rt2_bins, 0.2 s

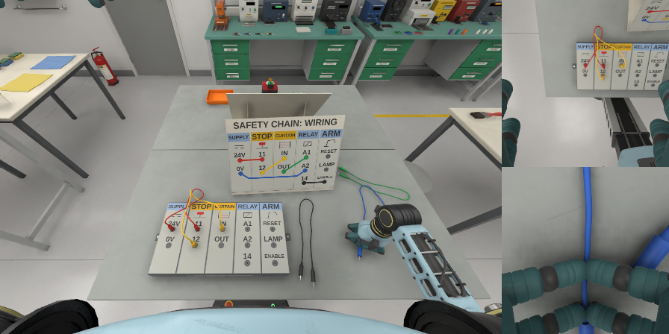R 315 -382 843, 0 -1 -100, -46 -89 1, 0, tips 19 -6 110, 19 6 110, -19 8 108, -19 -8 108. L 469 271 1468, 0 0 -100, 0 -100 0, 112, tips 19 66 131, 19 -66 131, -19 -66 131, -19 66 131. Base. Head 0 53. Camera 127 0 1524, 61 0 -80, 0 -100 0

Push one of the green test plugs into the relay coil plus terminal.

0 120 132 127 128 128 128 255 128 128 128 128 128 128 128 128 128 128 128 128 128 128 128 128 128 128 0 128 128 128 128 128 128 128 128 128 128 128 128 128 128 128 128 128
